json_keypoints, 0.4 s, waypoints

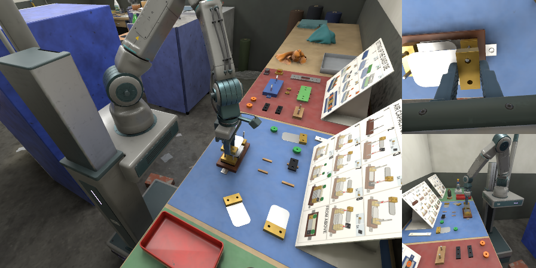R 103 -373 92, 4 -6 -100, -100 6 -5, 28. Base. Camera -372 -514 588, 67 35 -66, 42 -90 -5
{"arm": {"points": [97.9, -366.6, 211.9, 126.7, -374.6, 93.3, 79.2, -371.9, 91.2]}, "base": [0.0, 0.0, 0.000]}

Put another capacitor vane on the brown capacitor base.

{"arm": {"points": [102.0, -370.7, 201.5, 120.9, -374.5, 81.8, 86.4, -372.5, 81.3]}}
